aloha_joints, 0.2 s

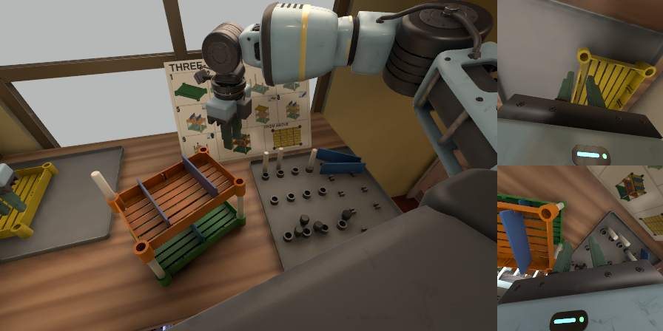R joints 117 31 -106 86 104 -84 13, 521 -176 193, 0 0 -100, 63 -78 0, 32. L joints 96 28 -94 38 -88 81 1, 631 362 76, 1 0 -100, 15 99 0, 24. Torso joints 502. Base. Camera 108 -33 544, 64 -29 -71, -41 -91 0
[1.668, 0.494, -1.641, 0.661, -1.533, 1.419, 0.014, 0.22, 2.034, 0.539, -1.850, 1.493, 1.810, -1.458, 0.223, 0.29, 0.502, 0.000, 0.000, 0.000]

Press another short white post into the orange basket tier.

[1.660, 0.486, -1.641, 0.645, -1.531, 1.418, 0.005, 0.22, 1.990, 0.624, -1.871, 1.481, 1.769, -1.430, 0.069, 0.29, 0.503, 0.000, 0.000, 0.000]
